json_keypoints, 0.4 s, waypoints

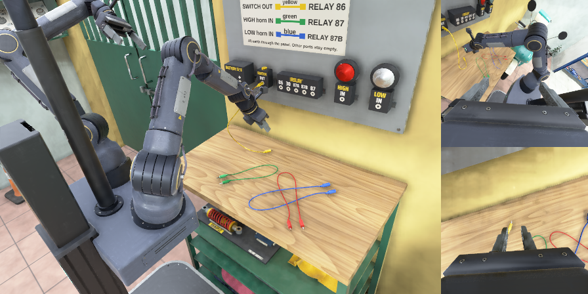R 633 -105 152, 48 -12 -87, -23 -97 0, 28. L 296 175 566, 3 -82 -58, -85 -32 41, 110. Base. Camera -221 -779 783, 56 63 -54, 68 -72 -13
{"right": {"points": [575.8, -90.8, 256.5, 639.1, -81.8, 152.2, 627.8, -128.6, 152.4]}, "left": {"points": [292.7, 273.0, 634.9, 240.9, 154.0, 592.7, 351.5, 196.1, 538.8]}, "base": [0.0, 0.0, 0.000]}

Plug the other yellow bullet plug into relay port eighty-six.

{"right": {"points": [589.2, -69.4, 167.5, 653.2, -64.9, 63.3, 638.3, -110.7, 63.3]}, "left": {"points": [292.7, 273.4, 634.9, 241.0, 154.4, 592.7, 351.6, 196.3, 538.9]}}
